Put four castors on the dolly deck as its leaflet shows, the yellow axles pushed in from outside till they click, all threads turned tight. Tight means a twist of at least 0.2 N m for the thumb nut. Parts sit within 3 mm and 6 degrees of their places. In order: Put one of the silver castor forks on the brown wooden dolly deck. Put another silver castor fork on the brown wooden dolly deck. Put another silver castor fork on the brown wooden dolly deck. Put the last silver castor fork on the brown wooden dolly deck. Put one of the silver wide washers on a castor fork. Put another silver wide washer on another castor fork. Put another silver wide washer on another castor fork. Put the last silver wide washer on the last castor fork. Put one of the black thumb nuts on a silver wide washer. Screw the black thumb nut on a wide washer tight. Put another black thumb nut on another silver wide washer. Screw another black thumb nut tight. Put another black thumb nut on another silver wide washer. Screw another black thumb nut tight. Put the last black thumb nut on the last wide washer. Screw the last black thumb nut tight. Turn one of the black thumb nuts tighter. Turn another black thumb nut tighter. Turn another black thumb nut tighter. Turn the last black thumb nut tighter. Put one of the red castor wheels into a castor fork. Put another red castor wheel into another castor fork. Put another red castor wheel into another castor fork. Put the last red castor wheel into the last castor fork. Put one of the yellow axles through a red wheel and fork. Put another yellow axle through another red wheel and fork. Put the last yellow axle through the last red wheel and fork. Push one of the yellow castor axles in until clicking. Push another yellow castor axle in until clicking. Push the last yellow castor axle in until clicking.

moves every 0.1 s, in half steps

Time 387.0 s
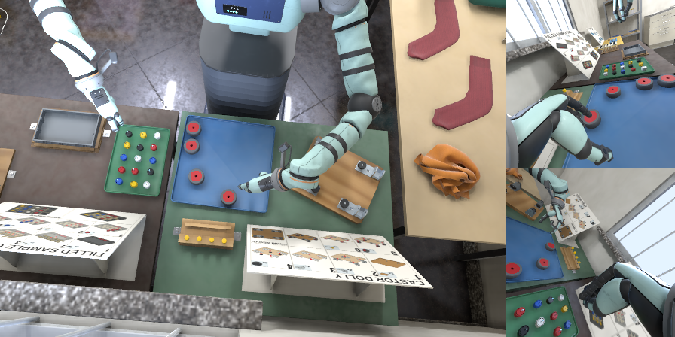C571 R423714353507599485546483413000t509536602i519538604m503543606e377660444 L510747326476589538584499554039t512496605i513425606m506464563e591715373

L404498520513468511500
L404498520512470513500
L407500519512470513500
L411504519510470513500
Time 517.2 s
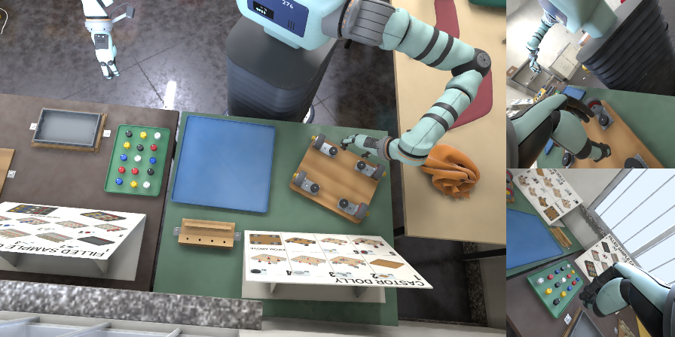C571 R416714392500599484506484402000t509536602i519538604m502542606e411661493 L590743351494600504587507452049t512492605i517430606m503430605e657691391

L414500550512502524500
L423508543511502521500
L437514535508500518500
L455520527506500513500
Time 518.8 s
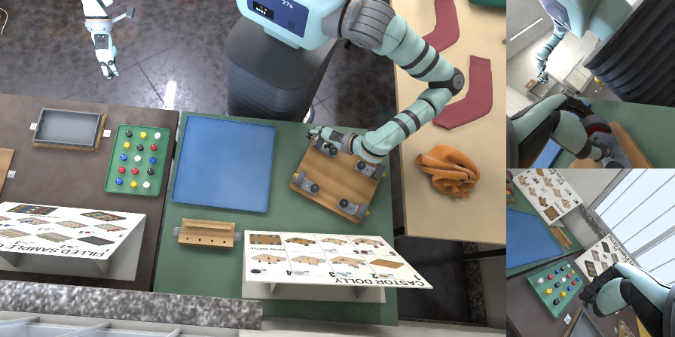C571 R416714392500599483506483402000t509536602i519538604m502542606e411661493 L568756363477596513584527453049t512492605i517430606m503430605e651708390

Lt500498500i500502500m500503500
Lt500492500i500508500m500509500
Lt500489500i500511500m500511500
Lt501496499i500503499m500502499
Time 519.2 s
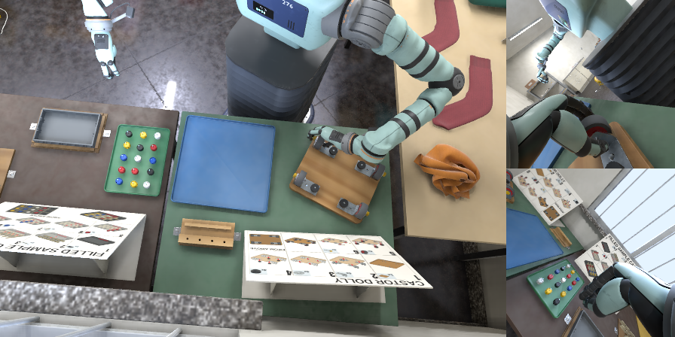C571 R416714392500599483506483402000t509536602i519538604m502542606e411661493 L568756363477596513584527453036t512485605i517437606m503437606e651708390

Lt502483496i500510498m501506498
Lt503468489i500520494m501511496
Lt504460483i499527491m501515495
hold
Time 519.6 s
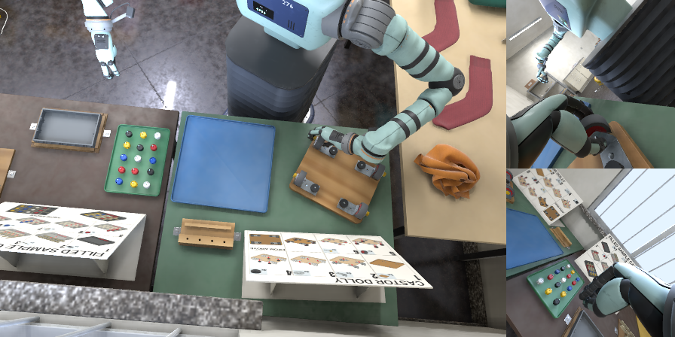C571 R416714392500599483506484402000t509536602i519538604m502542606e411661493 L568756363477596513584527453031t512482604i518439605m503438605e651708390

Lt505460482i499528490m500517495
Lt505461482i500527490
Lt503470489i497518494m501512496
Lt499492498i493503499m501499500
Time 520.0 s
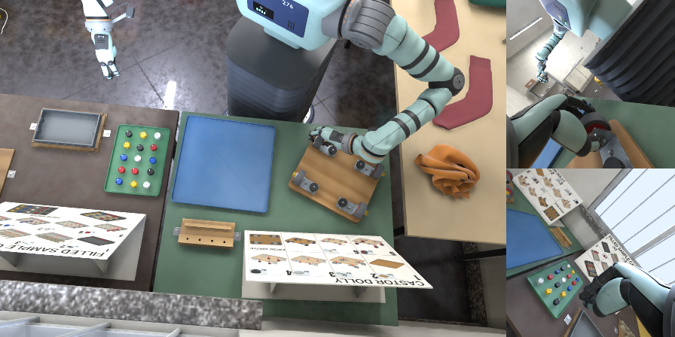C571 R416714391500599483506484402000t509536602i519538604m502542606e411661493 L568756363477596513584527453023t514479603i522443604m502443604e651708390

Lt498504501i496494501m501494501
Li498495501m501494501
Lt499505500i498495500m501495500
Lt500505500i498496500m501495500
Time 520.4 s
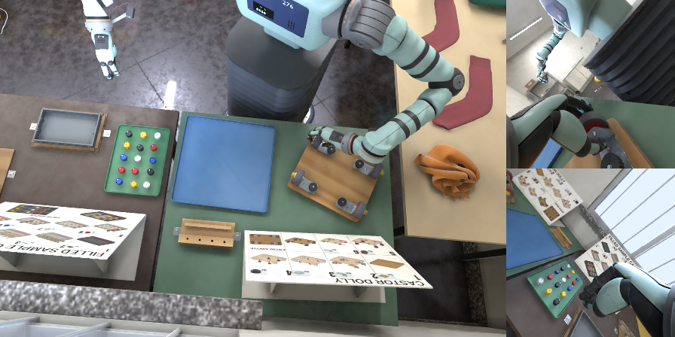C571 R416714391500599484506484402000t509536602i519538604m502542606e411661493 L568756363477596513584527453034t512483604i521437605m501437605e651708390

Lt500508500i498493500m502493500
Lt500508500i497491500m503491500
Lt500505500i497491499m503491499
Lt500506500i496492499m504491499
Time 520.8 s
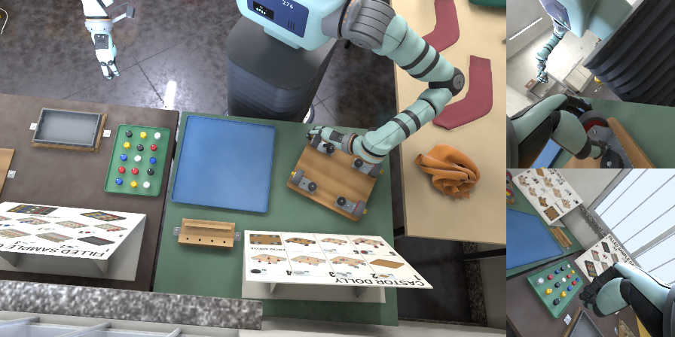C571 R416714392500599483506484402000t509536602i519538604m502542606e411661494 L568756363477596513584527453045t512487604i521430605m501430604e651708390

Li495493500m503492500
Lt501506501i494497500m504495501
Li498502501m500501501
Lt501505500i501505500m499506500
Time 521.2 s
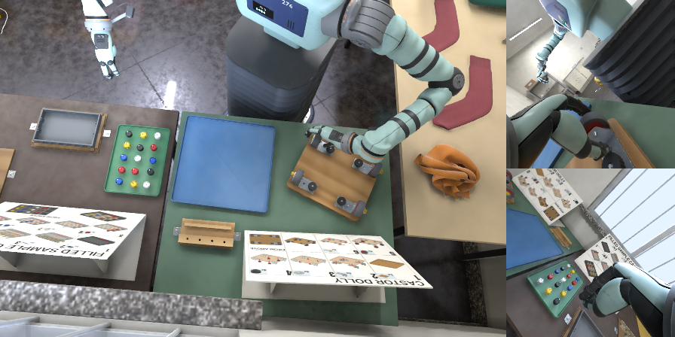C571 R416714392500599483506483402000t509536602i519538604m502542606e411661493 L568756363477596513584527453052t512490605i516426605m505425605e651708390

Li501505500
Lt501505500i501504500m499504500
Lt501505500i501504500m500503500
Li502504500m500503500
Lt502505500i501504500m500503500
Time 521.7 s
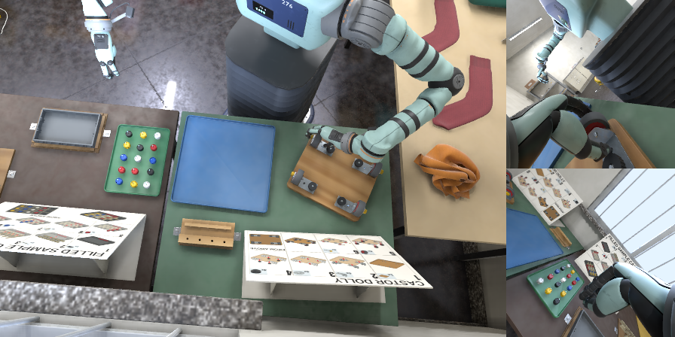C571 R416714392500599483506483402000t509536602i519538604m502542606e411661493 L568756363477596513584527452050t512491605i518429605m504429605e651708390

Li501504500
Li500504500
Lm500502500
Lm500502500
hold
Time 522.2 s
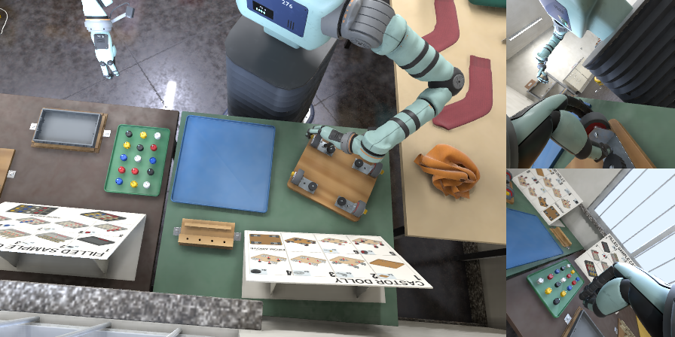C571 R416714392500599483506483402000t509536602i519538604m502542606e411661493 L568756363477596513584527452049t513492605i518430605m503430605e651708390

Lt501503499i499504500
Lm500502500
hold
Lt501503500
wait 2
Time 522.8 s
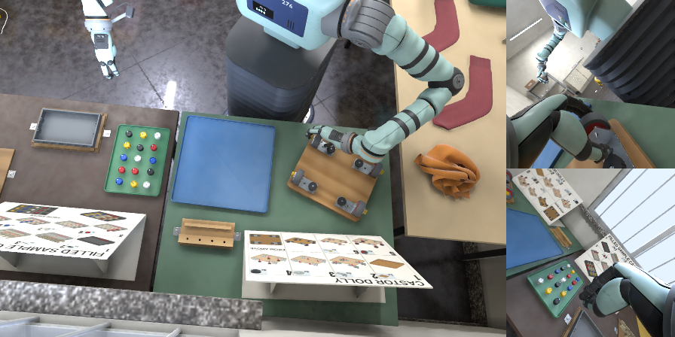C571 R416714392500599483506483402000t509536602i519538604m502542606e411661493 L568756363477596513584527452049t513492604i518430605m503431605e651708390

Lt501502500
hold
Lt501502501
hold
Lt501501501
Lt501501500m500501499
Li499504500
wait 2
Lm500502500
Lt501501500
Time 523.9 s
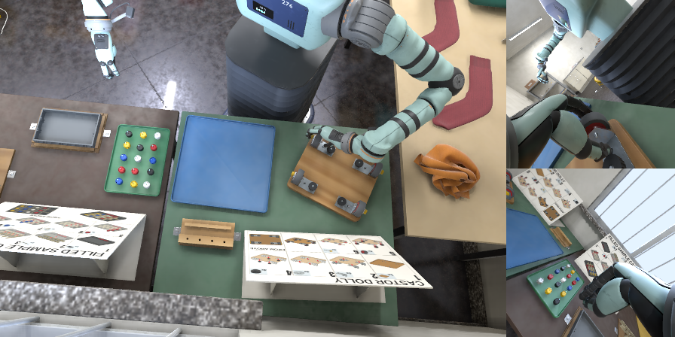C571 R416714392500599483506483402000t509536602i519538604m502542606e411661493 L568756363477596513584527452049t513492605i518430605m503430605e651708390

hold
L503498499
L503478499i500505500
L504450500t500500499
L501426498t499499500i500502500m500500501
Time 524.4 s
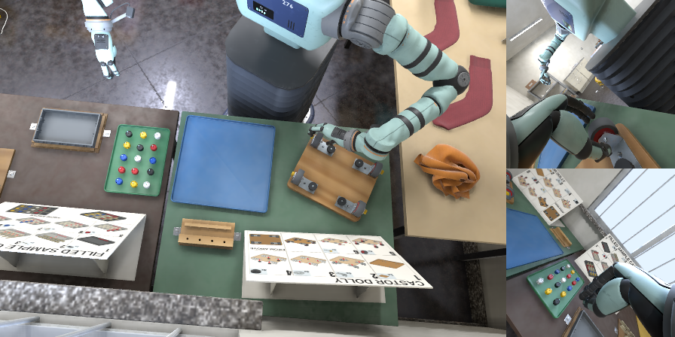C571 R416714391500599483506484402000t509536602i519538604m502542606e411661493 L568748362477596513584527453046t514492604i517434605m503432605e652705389

L494412498i500497500m500499500
L468420483
L438438465i500497500m500499500
L421456450e453498402
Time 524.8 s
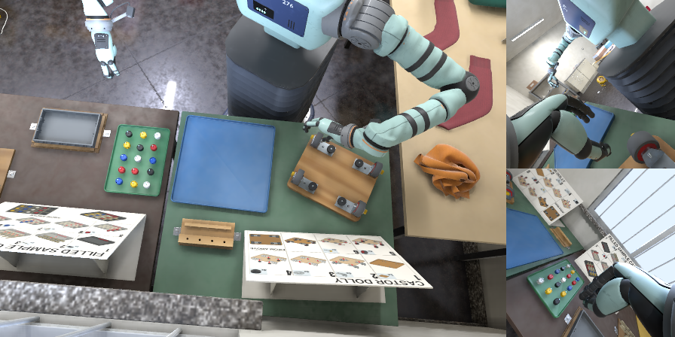C571 R416714392500599483506483402000t509536602i519538604m502542606e411661493 L559733357477597513584526452048t513491605i517431605m503431605e650696377

L414468445
L412472446
L412472446
L412472446
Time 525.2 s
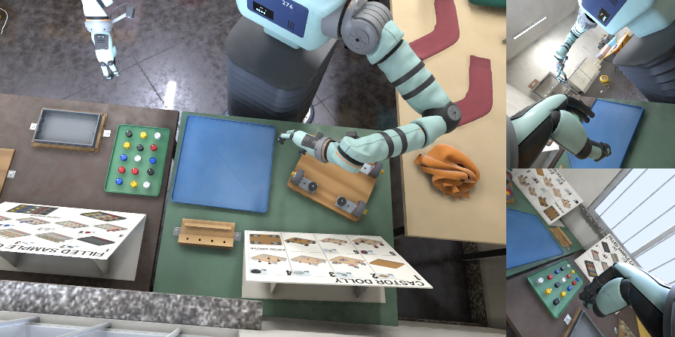C571 R416714392500599484506484402000t509536602i519538604m502542606e411661493 L539728345478596514584526452048t513491605i517431605m503430605e635698356

L411472448
L416474450
L424476453
L437480463
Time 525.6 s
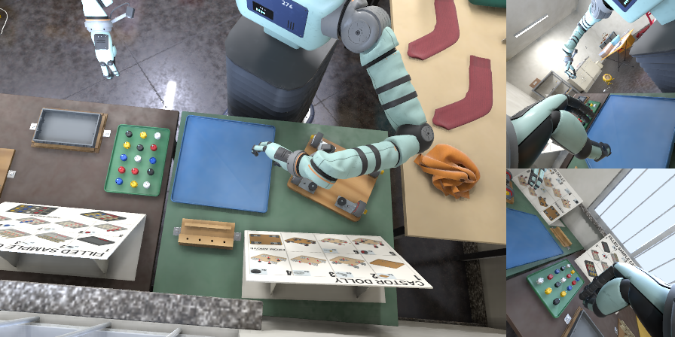C571 R416714392500599484506484402000t509536602i519538604m502542606e411660494 L521723334477596514584527452048t513491605i517431605m503430605e616701343

L451484472
L472490485
L491494496
hold
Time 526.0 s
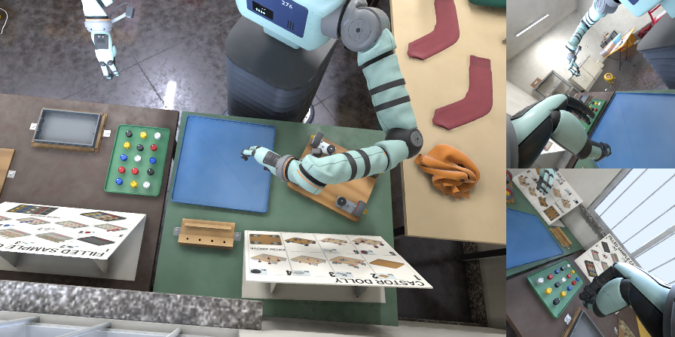C571 R416714392500599483506483402000t509536602i519538604m502542606e411660494 L515721331477596513584527453048t513491605i517431605m503430605e609701340

hold
hold
L502498501
hold
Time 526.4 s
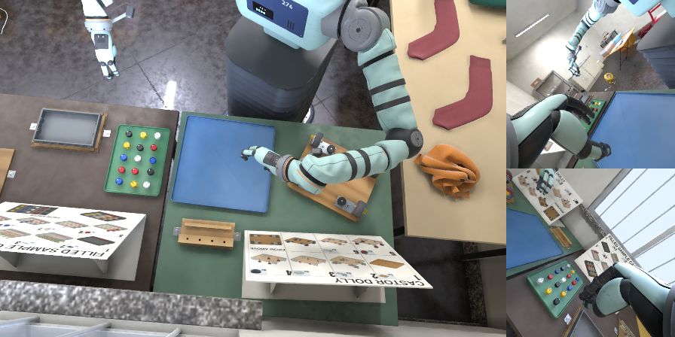C571 R416714392500599483506483402000t509536602i519538604m502542606e411660494 L516721331477596513584527453048t513491605i517431605m503430605e609701340

hold
hold
hold
hold
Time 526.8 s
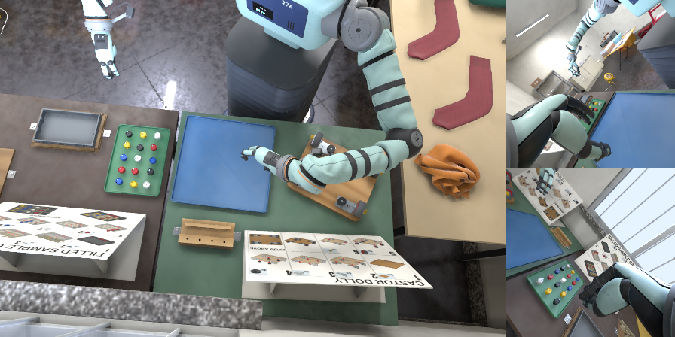C571 R416714392500599483506483402000t509536602i519538604m502542606e411660494 L516721331477596513584527453048t513491605i517431605m503430605e609701340

done
